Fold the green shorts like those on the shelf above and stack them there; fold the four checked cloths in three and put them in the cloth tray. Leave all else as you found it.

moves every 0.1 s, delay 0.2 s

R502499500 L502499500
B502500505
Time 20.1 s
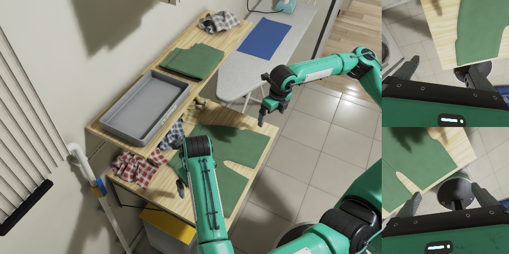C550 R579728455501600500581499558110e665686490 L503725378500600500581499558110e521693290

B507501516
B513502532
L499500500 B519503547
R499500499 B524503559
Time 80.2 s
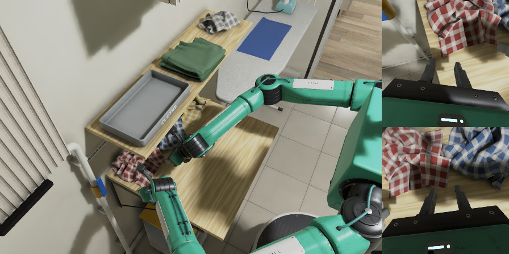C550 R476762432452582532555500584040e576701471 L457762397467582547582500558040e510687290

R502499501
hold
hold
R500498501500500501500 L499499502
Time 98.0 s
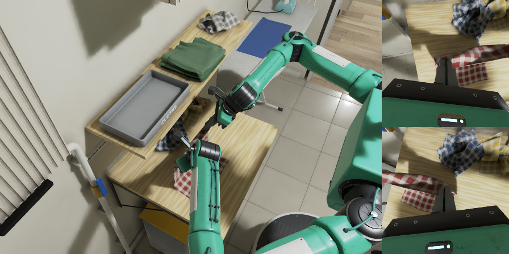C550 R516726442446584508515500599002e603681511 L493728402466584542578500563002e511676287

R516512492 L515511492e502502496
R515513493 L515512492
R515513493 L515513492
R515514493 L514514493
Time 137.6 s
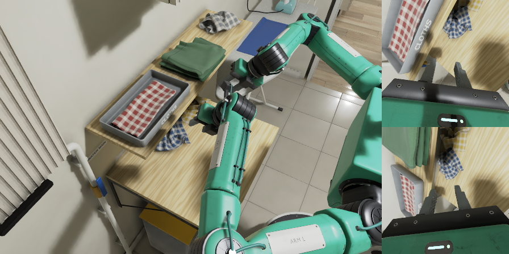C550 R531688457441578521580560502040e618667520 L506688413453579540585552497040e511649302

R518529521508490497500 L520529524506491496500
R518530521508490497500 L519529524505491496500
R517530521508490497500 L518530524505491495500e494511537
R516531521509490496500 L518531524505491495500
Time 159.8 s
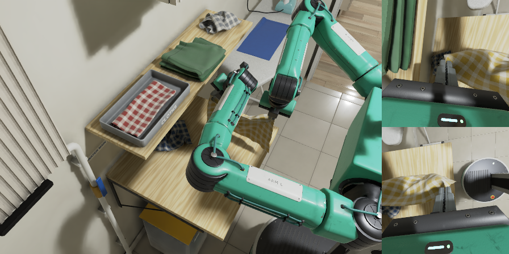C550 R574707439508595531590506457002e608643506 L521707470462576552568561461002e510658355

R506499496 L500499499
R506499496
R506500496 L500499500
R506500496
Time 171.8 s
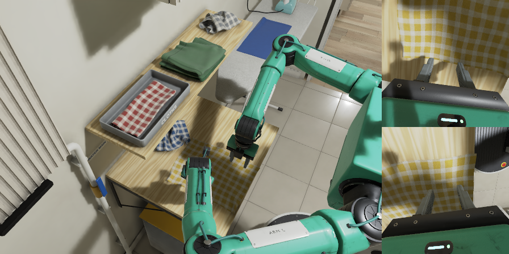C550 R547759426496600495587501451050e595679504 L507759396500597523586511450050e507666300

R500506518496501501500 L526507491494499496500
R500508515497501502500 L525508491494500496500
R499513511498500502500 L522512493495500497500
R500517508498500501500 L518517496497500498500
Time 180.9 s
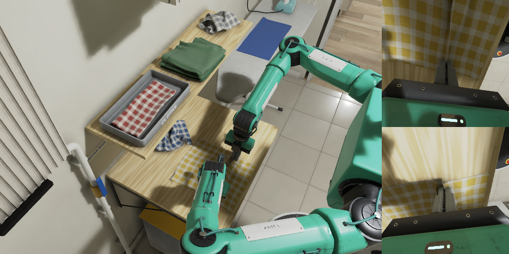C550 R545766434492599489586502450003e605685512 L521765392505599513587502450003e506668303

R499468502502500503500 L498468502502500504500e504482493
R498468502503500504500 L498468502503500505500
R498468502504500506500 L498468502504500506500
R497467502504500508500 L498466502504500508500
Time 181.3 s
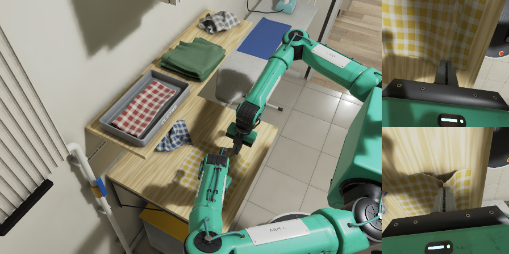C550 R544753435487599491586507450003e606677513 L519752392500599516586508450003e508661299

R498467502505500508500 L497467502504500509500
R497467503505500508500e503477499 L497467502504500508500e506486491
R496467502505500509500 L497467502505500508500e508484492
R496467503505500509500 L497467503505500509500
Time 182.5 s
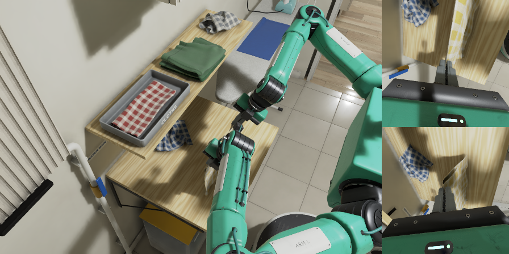C550 R538713438454588510577546455003e611650512 L514713395467588535577546456003e517645286

R494467500505500509500 L494467499504500508500e507495491
R493467500505500508500 L493467499504500508500e507495491
R492467499505500508500 L492467499505500509500e507495490
R492467498505500509500 L492467499505500509500e507496490
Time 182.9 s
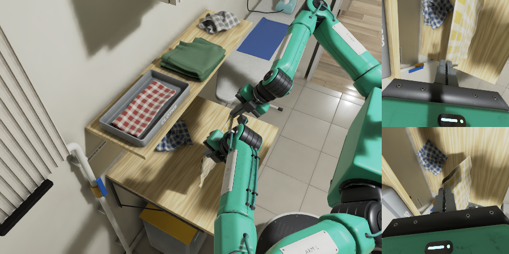C550 R535699439443581517570558459003e612643510 L511699395457581541571558459003e521642282

R492467498505500509500 L492467498505500509500e507497490
R491467499505500509500 L491467498505500509500e507498491
R490467499505500509500 L490466498505500509500e506498491
R490467499505500509500 L490467499505500509500e506498492
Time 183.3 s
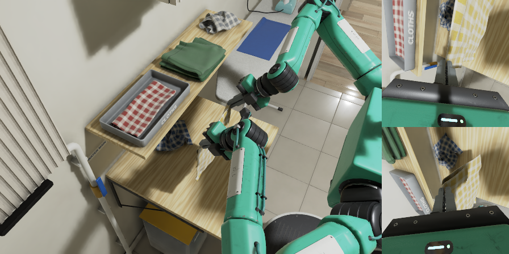C550 R531684438433570523561570464003e613636506 L506683395446570547561571464003e524640277

R490467499505500508500 L490467499505500508500
R490468500504500508500 L490468499504500508500
R490468499504500507500 L490467499504500507500
R490468499503500506500 L490468498503500506500
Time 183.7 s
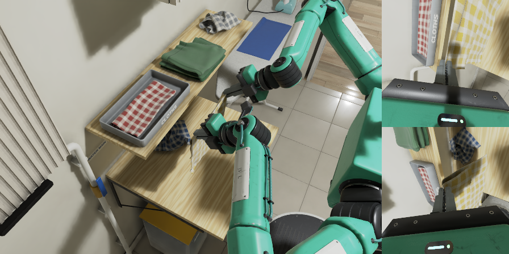C550 R526672437426561527554578469003e613630503 L502671394440561551553579469003e527640274

R489468498503500506500 L489468498503500506500
R488469499503500506500 L488468498503500506500e504495498
R488469499503500506500 L488469499503500506500
R487469500504500506500 L487469500504500506500
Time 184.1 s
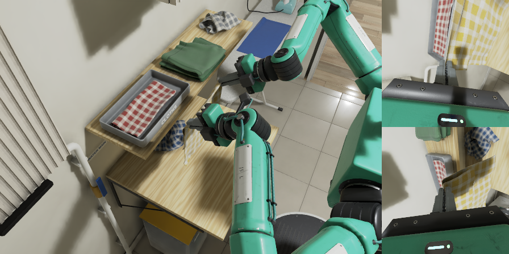C550 R520657436420552530546585473003e613626500 L496657393434552554545585473003e529639272

R484471503504500507500 L484471502504500507500
R481474506504500507500e498494493 L481474505504499507500
R479479510503500505500e498497495 L479480510503499505500
R477485514501500503500e496502497 L477485514
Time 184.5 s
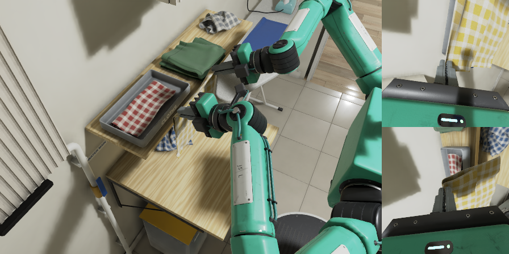C550 R514647437416545532539589477003e612622496 L489646394430544557538590477003e529638272

R476491517 L476490515
R475493517500500500500 L475493516e493493517
R475495516 L474495516500500500500e493492518
R475497515500500499500 L475496515499500499500
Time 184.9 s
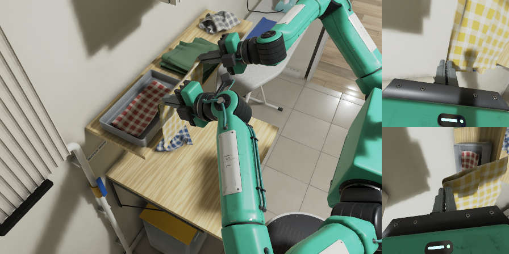C550 R503641443415541533536591479003e610623495 L479641399429541557536591479003e526635278

R476501515498500498500 L476501515498500497500
R477506516497500496500 L476506515497500496500
R478511516496500494500 L477511515497500495500
R478515514496500494500 L479514514497500494500
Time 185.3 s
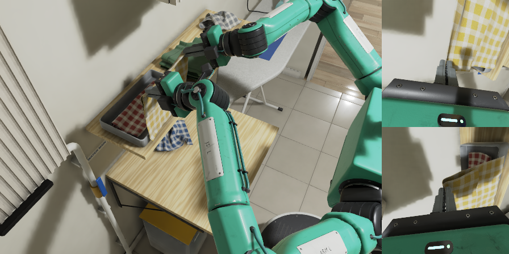C550 R490642450417545532540589477003e606627494 L466641407431545556540589477003e523633287

R480517513497500494500 L480517512497500494500
R481519512497500494500 L481519512497500494500e491501522
R482519512496500495500 L482520512496500494500e491501523
R482520513496500495500 L482519512496500494500e491503523
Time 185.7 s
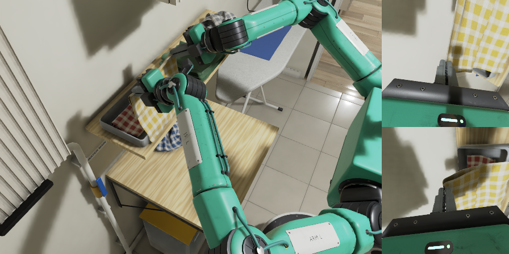C550 R480649455422555530548583472003e600632492 L456649412435554554547584473003e519634295

R482520513497500495500 L482520513497500495500e490506524
R481520512497500495500 L481520512497500495500e490507524
R481519513497500495500 L481519512497500495500e490508526
R481518513497500495500 L481517512497500495500e490508528
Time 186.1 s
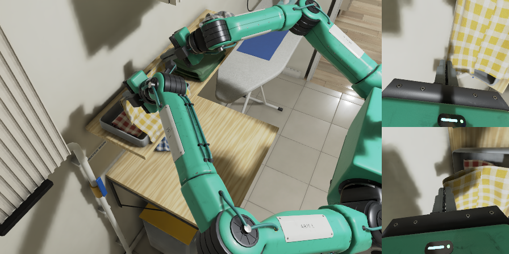C550 R473657460426562527554578468003e594638490 L449657417440561551553579469003e515636304

R480517514497500495500 L480516513497500494500e491509531
R479514513497500495500 L479514513497500494500
R482512512497500495500 L482512512497500495500
R485508510498500496500 L485509510498500497500
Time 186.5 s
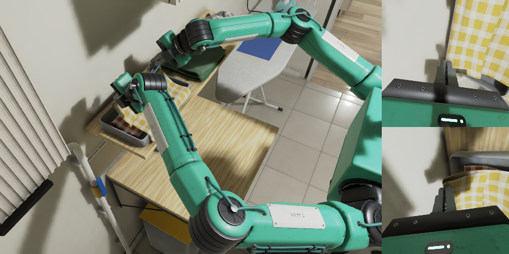C550 R462666466432570523561571464003e587644484 L438665423446569548561571465003e512639315

R490505508499500497500 L490505507498500498500
R494502506499500498500 L494503505499500498500
R498501503 L498500503
hold
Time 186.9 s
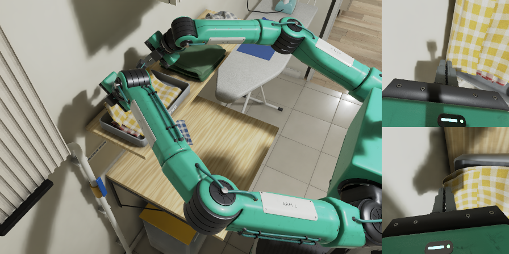C550 R457669469436573521564567463003e582647478 L432668426449573546564568463003e510641323

hold
L502499500
hold
hold
hold
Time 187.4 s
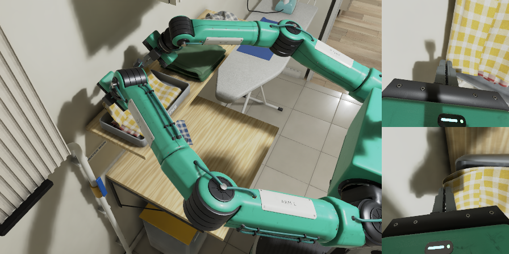C550 R456669470436574521564567462003e582648477 L432669427450573546564567463003e510642324

R503499501
L502499500499500500500
hold
R503498500
hold
R503499500 L503498500
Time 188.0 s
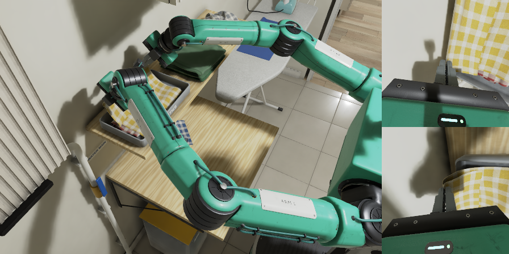C550 R456669470436574521564567462003e582648477 L432669427450574545564567462003e510642324

R505500500 L504499499
R507501498 L506500498
R509502497 L507502497
R510502496499500499500 L509502496500499499500
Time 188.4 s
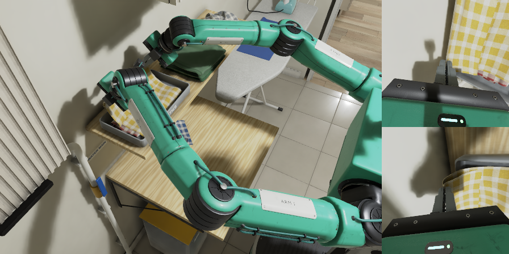C550 R457670469436574521564567462003e583647479 L432669426450574545564567462003e510642323

R511503495 L510503495499499499500
R512504494 L512504495499500499500e501498496
R513505495500500499500 L512505495499500499500
R513505494 L512504495
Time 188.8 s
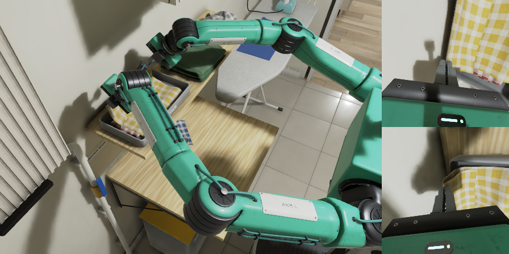C550 R460671467436574521565566462003e585647482 L435671424450574544565566462003e511641320

R513504494499500499500 L512505494499500499500
R512505494499500499500 L512505494499500498500
R512505495499500498500 L511506495
R512506495 L511506495499500499500
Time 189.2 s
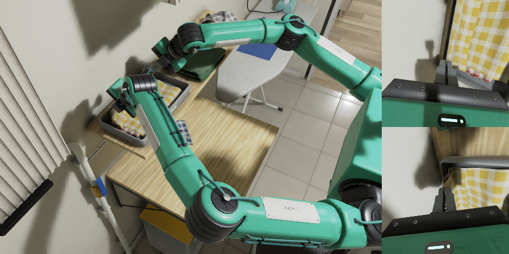C550 R465674464438576520566565461003e587647486 L440674422452576544566564462003e511641316

R512506495499500499500 L512506495499500499500
R512506495499500499500 L512505495499500498500
R512506495499500498500 L512505495
R511506495 L511506495499500499500
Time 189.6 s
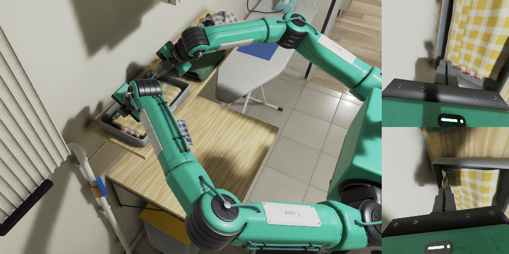C550 R469676463439577519567563461003e589647489 L444676420453577543567563461003e511641312

R511507495499500499500 L511506494499500499500
R511507495499500499500 L512506495499500498500e501500496
R511507495499500498500 L512506495e501499496
R512507495499500498500 L511507495499501498500
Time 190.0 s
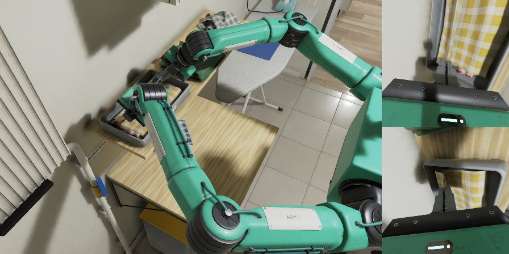C550 R473680460440578518568561460003e590648491 L448679417454578542569561461003e512642309

R512507495499500498500 L511507495498500498500
R511507495498500497500 L511507495498500498500
R511507495498500497500 L511507495499500498500
R510507495498500498500 L510507495499500497500
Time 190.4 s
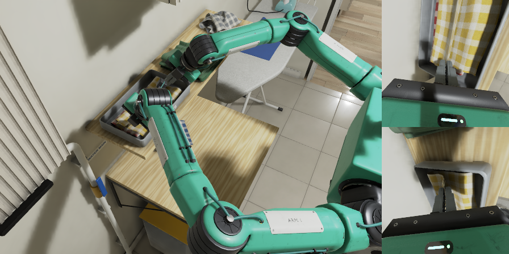C550 R478683458443581517570558459003e591648493 L453683415457581540570558459003e512642306

R509506495499500498500 L509506496
R508504497499500498500 L508504497499500498500
R506503498 L506503498
R504502499 L504501499499500499500
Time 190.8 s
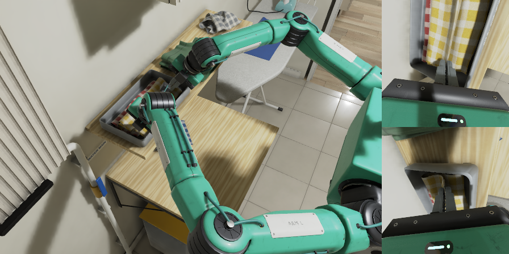C550 R480686456446582516572555458003e592649494 L455686413459582540572556459003e512643304

R503500500 L503500500
hold
hold
hold
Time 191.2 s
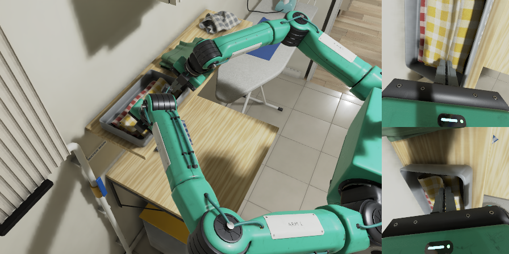C550 R481687455446583515572555458003e592649494 L456687412460583539573554458003e512643304

hold
hold
L503498500
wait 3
R500497501 L500497501
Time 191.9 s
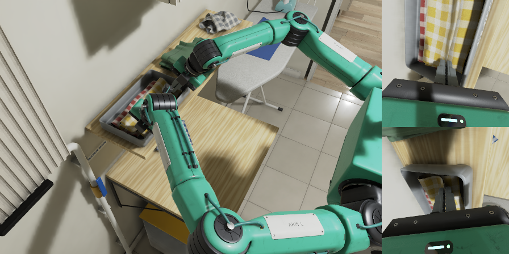C550 R481687455446583515572555458003e592649494 L457687412460583539573554458003e512643304

R498495502 L498496502500500501500
R497493504 L497494504
R495491505500500501500 L495492505501500501500
R493489506501500502500 L493489506
R491488506 L492488506501500502500
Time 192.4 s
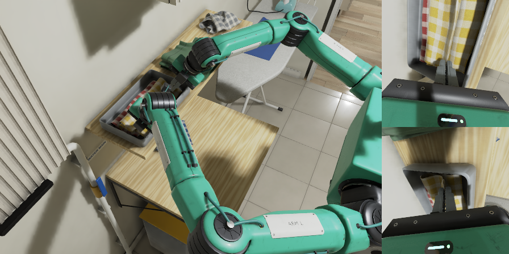C550 R480685456446583515572555458003e592649493 L455685413460583539572555458003e512642305

R491487506501500501500 L491487507e499496512
R490487507501500501500 L490487507501501502500e499496513
R490488508501500502500 L490487508501501502500
R490489508501500503500 L490488507501500503500
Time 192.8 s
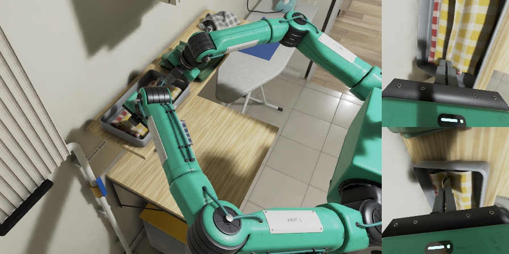C550 R475680459445582516571557459003e590647490 L451680416458581540571557459003e512641309

R489488508 L489488507
R489488508501500502500 L489488508501500502500
R489488507502500503500 L489488508501500503500
R489489507 L489489507501500503500
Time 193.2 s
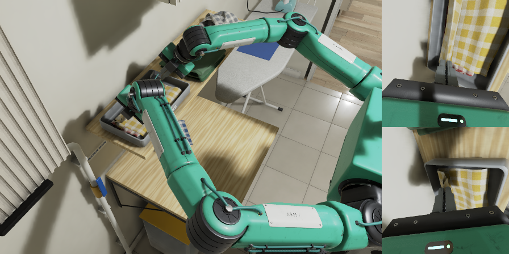C550 R470676462443580517570559459003e588647487 L445676419456580542569559459003e511640314

R489489508501500502500 L489489508502500502500
R489489508501500503500 L489489508502500502500
R489490508501500503500 L488490508501500503500
R489490509502500502500 L489491508501500503500
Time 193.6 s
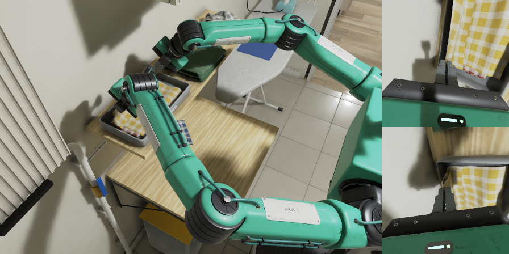C550 R464671465440577519568562461003e585646483 L439671423453577544567563461003e511641318

R488491509502500502500 L488491508e499500519
R488491508501500503500 L488491508501500502500
R490493507501500503500 L490491508501500503500
R493494507 L492494507
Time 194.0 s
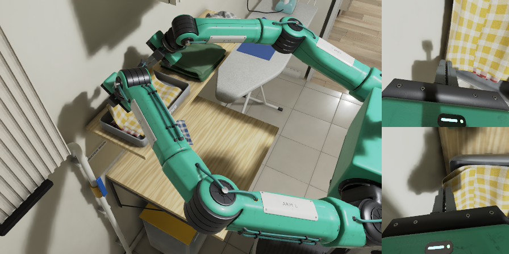C550 R458668468438576520566565462003e582646477 L434668426452575544566565461003e511640324

R495495505501500501500 L495495505501499501500
R497496503 L497496503501499501500
R499498502 L499497501
R501499501500500501500
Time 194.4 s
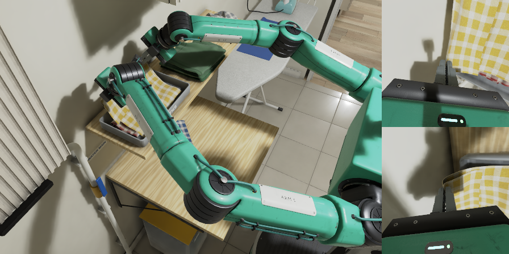C550 R454666471436574521565566463003e580647473 L430666428450574545564567463003e511641328

hold
hold
R503499500
hold
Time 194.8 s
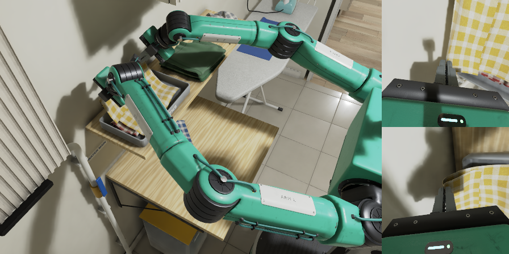C550 R454666471436574521564567463003e580647473 L429666428449573545564567463003e511641328

hold
R504499499 L504499500
R506499498 L506499499
R509499497 L507498497
R511498496500500499500 L509498496499500499500
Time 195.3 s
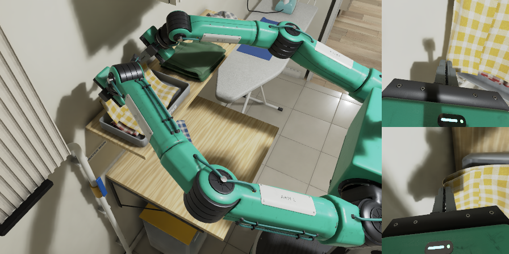C550 R454666471436574521564567463003e580647474 L430666428449573545564567463003e511641327

R512498496 L511498495
R512498494 L512498494
R514499494499500499500 L513499494500501499500
R515499494 L514499494499501498500e502497495
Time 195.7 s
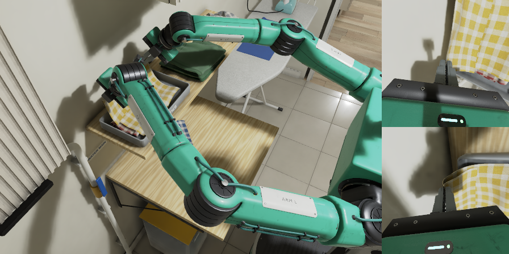C550 R458666469436574521565566463003e583645478 L433666426450574545565566462003e511640323

R514501494499500499500 L513500494
R514502494499500498500 L514501494499500499500
R513503494499500498500 L513502494499500498500
R513504493499500498500 L512503493499500498500
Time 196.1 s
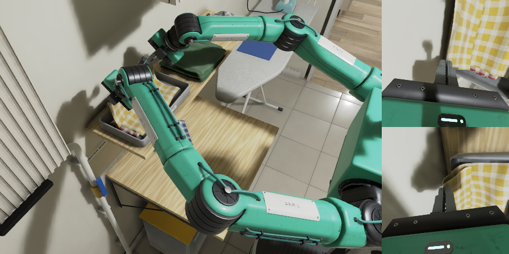C550 R464666466438576520566564462003e586644482 L439666423452576544566565461003e512639319

R512505494499500498500 L512505494499500498500
R512506495 L513506495
R512507495499500499500 L512507495499500499500
R511508495498500499500 L511508495499500499500
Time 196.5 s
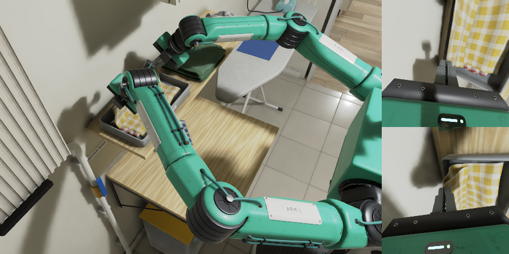C550 R467668463440577519568562461003e588644485 L442668421454577543568562461003e512639315

R510509495 L510508496499500498500
R510509496499500498500 L509508496
R510509496 L510509496499500499500
R510509495499500498500 L510509495499500499500e500500497
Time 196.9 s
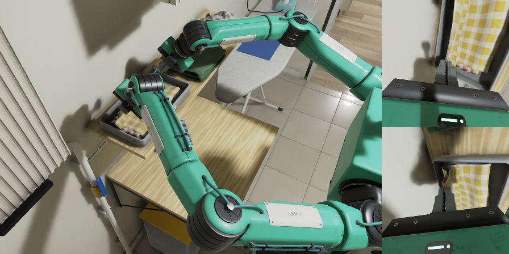C550 R472673461441579518569561460003e589645488 L447673418455579542569560460003e512640312

R510509496 L510509495499500498500
R510509496499500498500 L510508496499500498500
R510509496499500498500 L510509496499500498500
R510509496499500498500 L509509496499500498500
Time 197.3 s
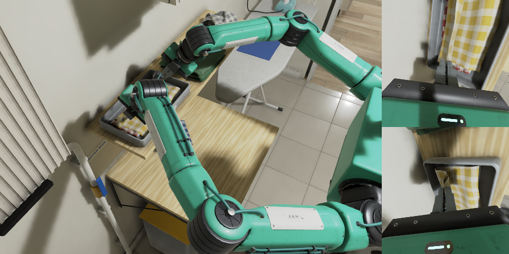C550 R475677459443580517570558459003e590646490 L450677416457580541570558459003e512640309

R510510496499500498500 L509510496
R510510496 L510509496498500499500
R510510496498500498500 L510509496498500498500
R510509496498500497500 L510509496498500497500
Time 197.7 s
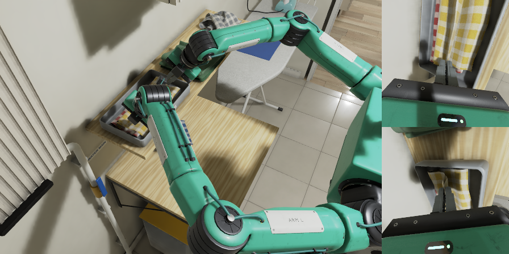C550 R478681457445582516572556459003e591647492 L453681415459582540571556459003e512641306

R508508496498500497500 L509509496498500497500
R507507496 L507506497
R506505498499500499500 L506504498499500499500
R505503499499500499500 L505503499
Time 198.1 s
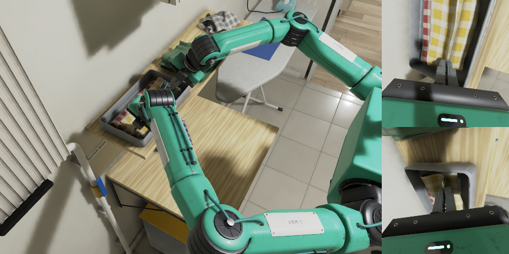C550 R481685455448584514574552457003e592649493 L456685412462584538573553457003e512642305

L504501499500500499500
hold
hold
hold
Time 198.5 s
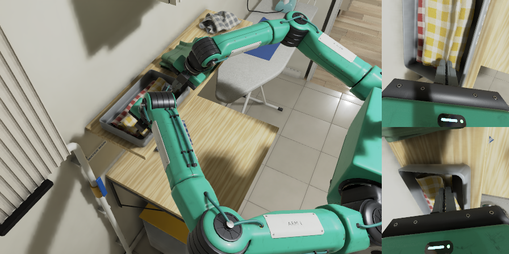C550 R482687455449585513574551457003e592649494 L457686412463585538574551457003e512643304

R503498500 L503498500
R505496499 L504496500
R506495498500500499500 L505495499499500500500
R507494498 L506494497499500499500e502495502
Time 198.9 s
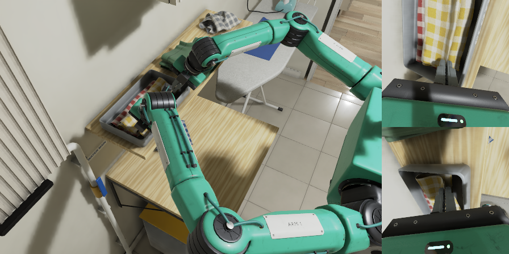C550 R483686454449585513574551457003e592649494 L458686412463585538574551457003e512643304

R507493497e501495498 L508493497
R508492497 L508491497
R507493497499500498500 L507493497499500499500
R505497499498500497500 L505497498498500497500
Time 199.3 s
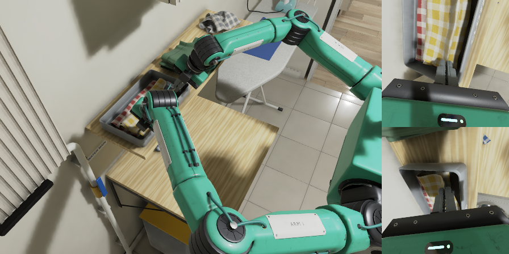C550 R485684453450585514575551457003e593647494 L460684411464586537575550456003e513640303

R501503501498500497500 L501502501498500496500
R498507503498500497500 L498507503498500497500
R497507503498500497500 L498508504498500497500
R498506502498500497500 L498506503498500497500
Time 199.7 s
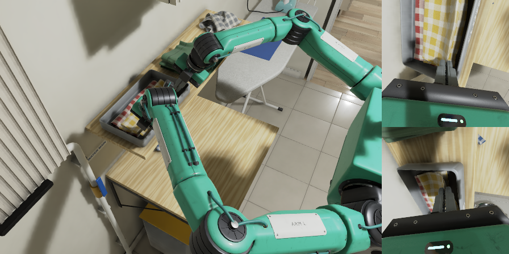C550 R485684453454588511577546456003e592647493 L460684410468588535577546455003e513641305

R500504501 L499503502
R500502502499500499500 L500502501499500499500
hold
hold
